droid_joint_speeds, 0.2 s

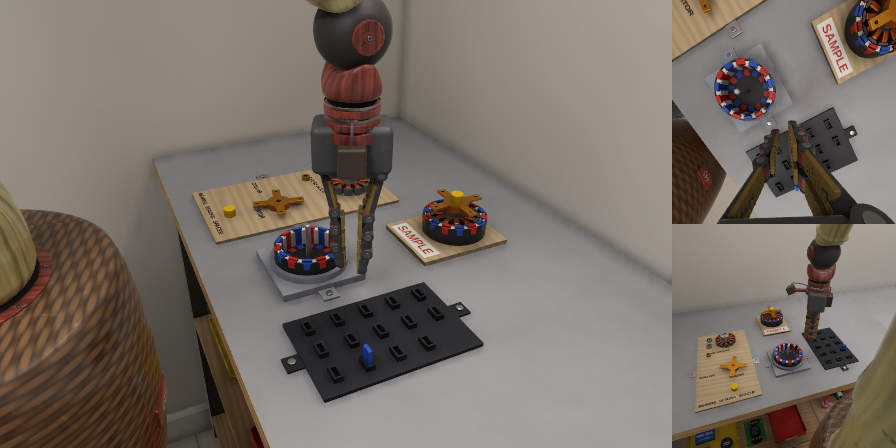R joints -14 4 39 110 1 27 114, 446 110 72, 0 1 -100, 98 -19 0, 14. Torso joints 261. Camera 335 -479 471, 13 85 -51, 99 -16 -1

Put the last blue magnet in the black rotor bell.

[0.65, -0.09, 0.04, 0.12, -0.04, -0.05, -1.59, 0.89, 0.000]
